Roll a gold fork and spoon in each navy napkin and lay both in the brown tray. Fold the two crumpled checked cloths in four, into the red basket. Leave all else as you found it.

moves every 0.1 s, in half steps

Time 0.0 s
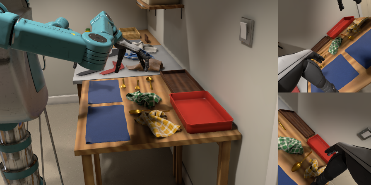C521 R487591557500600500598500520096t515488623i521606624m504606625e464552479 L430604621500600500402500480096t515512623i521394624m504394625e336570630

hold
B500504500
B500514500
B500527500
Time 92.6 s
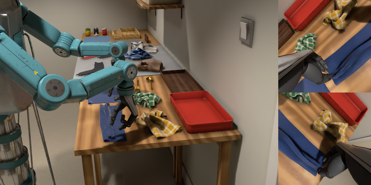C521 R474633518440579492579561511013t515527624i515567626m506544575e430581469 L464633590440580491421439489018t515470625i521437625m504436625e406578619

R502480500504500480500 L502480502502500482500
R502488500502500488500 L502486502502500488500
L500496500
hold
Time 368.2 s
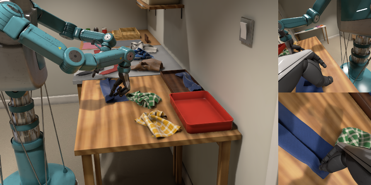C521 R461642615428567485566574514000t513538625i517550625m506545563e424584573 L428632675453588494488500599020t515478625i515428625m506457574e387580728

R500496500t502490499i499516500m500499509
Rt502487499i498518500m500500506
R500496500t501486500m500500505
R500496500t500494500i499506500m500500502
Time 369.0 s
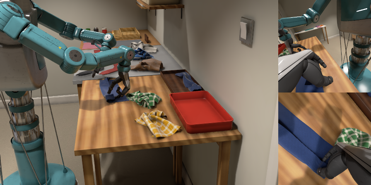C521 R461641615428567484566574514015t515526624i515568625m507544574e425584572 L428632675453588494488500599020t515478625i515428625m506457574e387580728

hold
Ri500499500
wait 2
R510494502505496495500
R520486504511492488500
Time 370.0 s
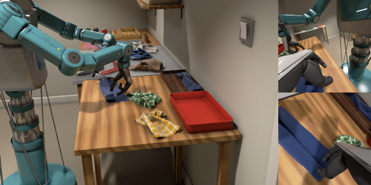C521 R464637616438577487572563527015t515526624i515567625m507544574e424585566 L428632675453588494488500599020t515478625i515428625m506457574e387580728

R505478503511488488500
R503480505511490488500
R504488503508494493500
hold
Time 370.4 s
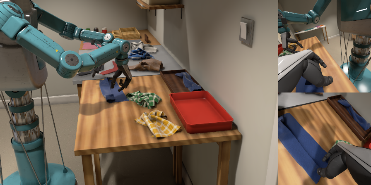C521 R466633617445583488575555537015t515526624i515567625m507544574e423586563 L428632675453588494488500599020t515478625i515428625m506457574e387580728

hold
hold
hold
R500498500508488493500t500498500i500503500 L508498502501498496500t500501500
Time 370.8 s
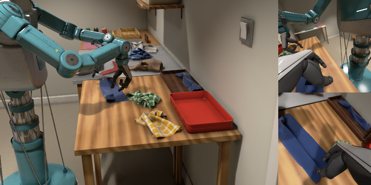C521 R466633617445583488574555538015t515526624i515567625m507544574e423586563 L429632675454588494487500599020t515478625i515428625m506457574e387580728

R502494502515476489500t500496500i500505500 L516496503502496490500
R502494502515472487500 L518494504502496488500
R502494502515472487500 L515494505502496490500
R502494502517472487500 L517494506502496490500
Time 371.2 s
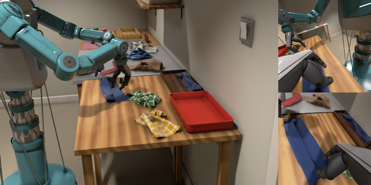C521 R467632618457589488569542559021t515522624i515572625m507544574e422587558 L432631676461592494484500599021t515479625i515428625m506457574e386579730

R502496500517472487500 L518494504502496488500
R500496500517472487500 L518494504502498488500
R502494502517472487500 L518494504500498490500
R502494502515472487500 L518494504500496490500
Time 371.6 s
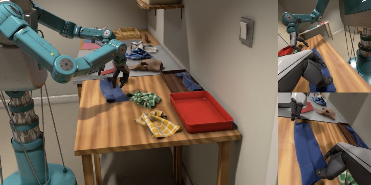C521 R467631618467594491560529575021t515522624i515572625m507544574e420588554 L436630676468594494483500598021t515479625i515428625m506457574e386578731

R502496500515472487500 L516496503502496488500
R502496500515472489500 L516496503502496488500
R502496500513470488500 L518496504502496490500
R502500502509468488500 L520498504502496490500
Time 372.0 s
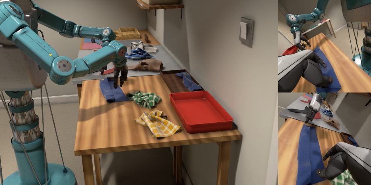C521 R468630619479598495541514590021t515522624i515572625m507544574e419588551 L441629677476597495479500598021t515479625i515428625m506457574e385578732

R500502502507468487500 L522500504502496488500
R500502502507468487500 L522500504502498488500
R502502502507468487500 L522500504502498490500
R502502502505468487500 L524500503502496490500
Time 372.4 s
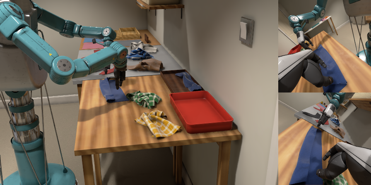C521 R469631619490599496519506598021t515522624i515572625m507544574e419588550 L446629678484599496477500597021t515479625i515428625m506457574e386577731

R502502502505468487500 L524502503504496489500
R502502500505468487500 L522502503504498489500
R500502500504468489500 L522502503502498490500
R500504502504468489500 L522500503502496490500
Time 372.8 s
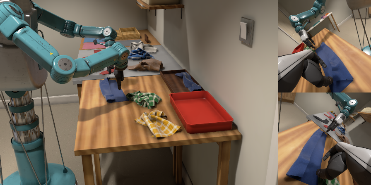C521 R469631619500600498496502600021t515522624i515572625m507544574e420587551 L451630679492600498475500597021t515479625i515428625m506457574e387577731

R502504502507468487500 L522500503502496488500
R502502500507468487500 L522500504502498488500
R502502500504470489500 L520502504502498490500
R500502500502482492500 L514502503501498494500
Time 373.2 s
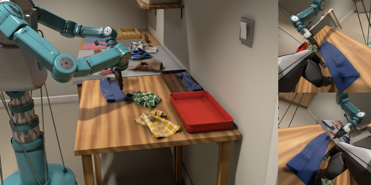C521 R470632620509600503473500596021t515522624i515572625m507544574e421586552 L456630680499600500473500596021t515479625i515428625m506457574e387577730

R500500500501494496500
hold
hold
R504508501499500504500 L500508500
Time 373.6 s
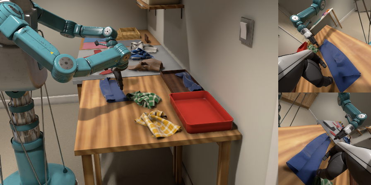C521 R470632620510599503472500596021t515522624i515572625m507544574e421586551 L456630680500600500473500596021t515479625i515428625m506457574e387577730

R505516503499500506500 L502516498
R507518506497500505500 L502522498
R507518504497500505500 L502522498
R507516504499500506500 L502520498
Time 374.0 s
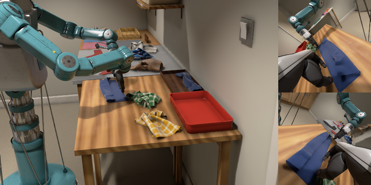C521 R471636621505600502472500596021t515522624i515572625m507544574e422586555 L457635679500600500473500596021t515479625i515428625m506457574e387579729

R505516503499502506500 L502520498502498500500
R505518503 L500520498
R504520501497500504500 L500522500
R502520502 L500522500
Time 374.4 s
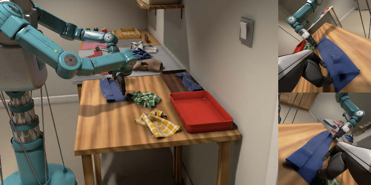C521 R472640621502600500473500596021t515522624i515572625m507544574e423585559 L457639679500600500472499596021t515479625i515428625m506457574e387580727

R502518502499500504500 L500520500
R502518500 L500520500
R502516500500500502500 L500520500
R502512500
